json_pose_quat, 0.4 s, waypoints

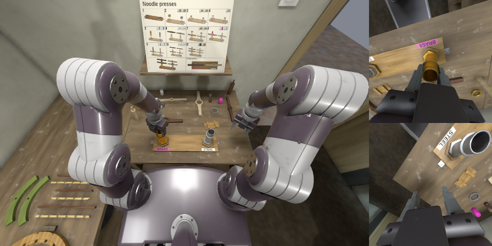R 347 -290 164, -1 0 -100, 62 78 -1, 59. L 349 134 136, 0 0 -100, 43 90 0, 38. Base. Head 0 57. Camera 13 -1 748, 54 0 -84, 0 -100 0
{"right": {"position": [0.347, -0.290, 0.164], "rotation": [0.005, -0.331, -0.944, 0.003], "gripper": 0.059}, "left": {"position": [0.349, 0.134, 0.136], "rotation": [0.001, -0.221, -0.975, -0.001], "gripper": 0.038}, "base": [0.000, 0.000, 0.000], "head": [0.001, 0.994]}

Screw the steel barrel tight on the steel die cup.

{"right": {"position": [0.347, -0.196, 0.201], "rotation": [0.003, -0.153, -0.988, 0.000], "gripper": 0.056}, "left": {"position": [0.348, 0.134, 0.135], "rotation": [0.001, -0.221, -0.975, 0.001], "gripper": 0.028}, "head": [-0.001, 0.993]}
